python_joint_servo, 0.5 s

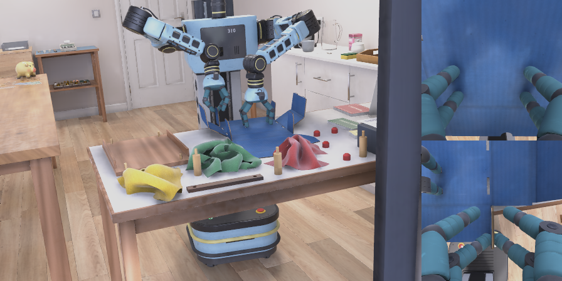R joints 118 33 -125 132 -108 63 12, 398 -99 66, 36 0 -93, 0 -100 1, 26, tips 19 -21 131, 19 21 131, -19 8 128, -19 -7 128. L joints 100 17 -117 89 -79 67 -22, 470 41 17, 0 0 -100, 1 -100 0, 76, tips 19 46 131, 19 -46 131, -19 -45 131, -19 46 131. Torso joints 590. Base. Camera 2247 -413 491, -95 14 -28, 17 98 -7
right.servo_j([2.058, 0.568, -2.189, 2.302, -1.885, 1.102, 0.204])
right.gripper.move(0.026)
right.move_thumb(0.019, -0.021, 0.131)
right.move_index(0.019, 0.021, 0.131)
right.move_middle(-0.019, 0.008, 0.128)
right.move_ring(-0.019, -0.007, 0.128)
left.servo_j([1.744, 0.293, -2.039, 1.551, -1.383, 1.161, -0.383])
left.gripper.move(0.076)
left.move_thumb(0.019, 0.046, 0.131)
left.move_index(0.019, -0.046, 0.131)
left.move_middle(-0.019, -0.045, 0.131)
left.move_ring(-0.019, 0.046, 0.131)
torso.move(0.590)
base.move(0.000, 0.000, 0.000)

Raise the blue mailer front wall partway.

right.servo_j([2.057, 0.568, -2.189, 2.297, -1.882, 1.100, 0.198])
right.move_thumb(0.019, -0.022, 0.131)
right.move_middle(-0.019, -0.003, 0.123)
right.move_ring(-0.019, 0.005, 0.122)
left.servo_j([1.722, 0.286, -2.052, 1.538, -1.392, 1.147, -0.387])
left.gripper.move(0.066)
left.move_thumb(0.019, 0.043, 0.131)
left.move_index(0.019, -0.041, 0.131)
left.move_middle(-0.019, -0.041, 0.131)
left.move_ring(-0.019, 0.041, 0.131)
torso.move(0.589)
